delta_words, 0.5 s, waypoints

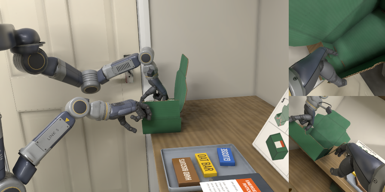R -36 354 910, 54 81 24, 74 -59 32, 50, tips 15 14 124, 24 79 125, 6 80 125, -10 40 66, -21 39 59. L 13 386 1202, -43 89 10, -90 -43 -10, 96, tips 17 9 122, 23 -97 127, 7 -107 125, -10 -40 66, -21 -39 60. Base. Camera 1247, -2 27 96, 100 6 0

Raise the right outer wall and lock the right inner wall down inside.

R right 11 up 43 away 43 tipnear 8 ccw 1 tipleft 17 open 1t500500500i500501500m500500500l500499500 L left 3 down 12 tipaway 1 cw 1 tipleft 3t498498500i494491496m503492500l500500500 B500500500
